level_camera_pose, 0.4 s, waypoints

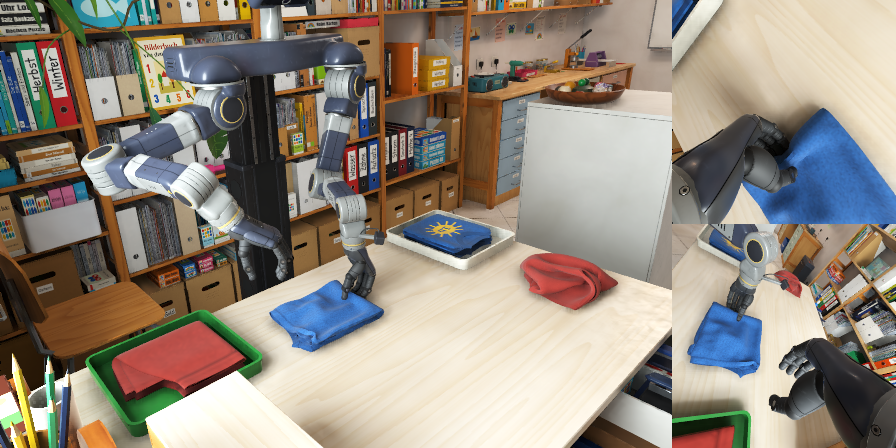R -171 495 953, 0 100 0, 97 0 23, 41, tips 15 19 125, 21 75 126, 4 74 125, -13 75 122, -28 77 109. L 6 689 1165, -45 83 -34, -65 -56 -51, 27, tips 15 -25 124, 21 -69 125, 4 -66 126, -12 -68 122, -28 -68 109. Base. Camera 717, -2 38 92, 100 5 0
R457624488500600500597500523041t500500500i500500500m500500500r500500500l500500500 L501672541455583466435444449027t500500500i500500500m500500500r500500500l500500500 B500500500

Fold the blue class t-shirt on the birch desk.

Rt500499499 L502673541459585467433448447013t500493500i500506500m500510500r500508500l500508500
